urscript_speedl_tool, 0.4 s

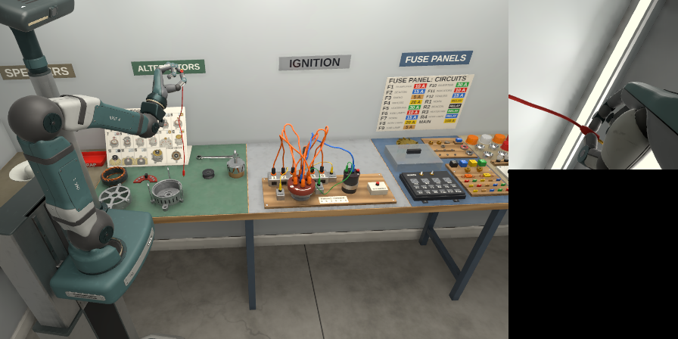R -242 395 1125, 80 -18 58, -52 -69 50, 0, tips 18 36 106, 20 54 108, 7 45 63. Base. Camera 1895, -1 58 81, 100 2 0

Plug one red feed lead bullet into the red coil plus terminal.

speedl(in_tool([0.000, 0.000, 0.000, 0.00, 0.00, 0.00]), a=5)
rq_move(255)
set_thumb([0.000, 0.000, 0.000])
set_index([0.000, 0.000, 0.000])
set_middle([0.000, 0.000, 0.000])
set_base([0.000, 0.000, 0.000])
